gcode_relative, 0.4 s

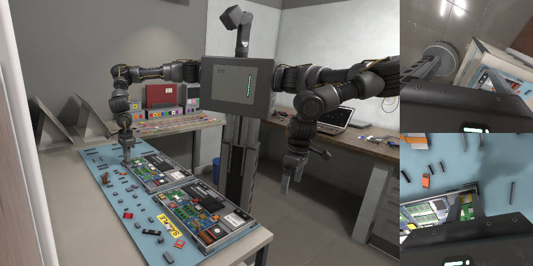R 377 -455 48, 0 0 -100, -42 -91 0, 25. L 397 338 159, 0 0 -100, 97 -26 0, 110. Base. Camera 1182 363 570, -85 -42 -32, -46 89 5

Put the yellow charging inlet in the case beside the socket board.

T1 G91 G1 X0.3 Y0.2 Z-7.0 A0.3 B0.4 C0.0 S39.7
